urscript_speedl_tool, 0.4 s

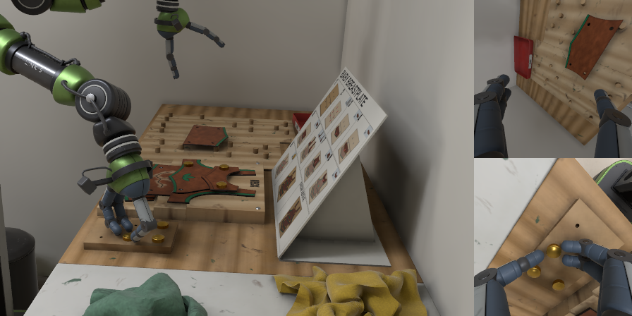R -168 463 872, 0 100 0, -68 0 74, 23, tips 0 -21 129, 12 20 130, -12 20 130. L -97 257 1527, 58 81 11, -79 59 -15, 126, tips 0 75 145, 12 -74 147, -12 -74 147. Base. Camera 453, 1 33 94, 100 -4 0

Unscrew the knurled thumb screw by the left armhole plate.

speedl(in_tool([-0.009, 0.008, -0.074, 0.00, 0.01, 1.76]), a=5) # right
rq_move(207) # right
set_thumb([0.000, 0.000, 0.000]) # right
set_index([0.000, 0.000, 0.000]) # right
set_middle([0.000, 0.000, 0.000]) # right
speedl(in_tool([0.000, 0.000, 0.000, 0.00, 0.00, 0.00]), a=5) # left
rq_move(0) # left
set_thumb([0.000, 0.000, 0.000]) # left
set_index([0.000, 0.000, 0.000]) # left
set_middle([0.000, 0.000, 0.000]) # left
set_base([0.000, 0.000, 0.000])
